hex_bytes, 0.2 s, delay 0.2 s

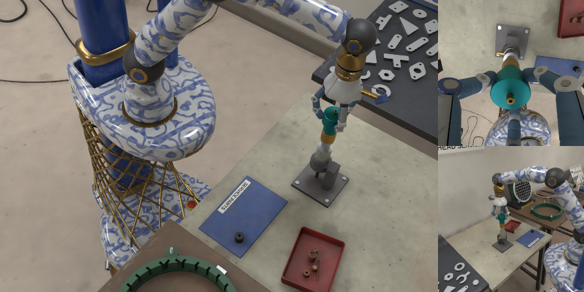R 302 944 849, 0 100 1, -87 0 -49, 43, tips 0 -30 145, 27 9 145, -23 21 146. Base. Camera 1213, 2 78 62, 100 -2 0

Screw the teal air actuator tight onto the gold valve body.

8047F97FA7F68017E8AB48007E67F88128088027E4805804800800800
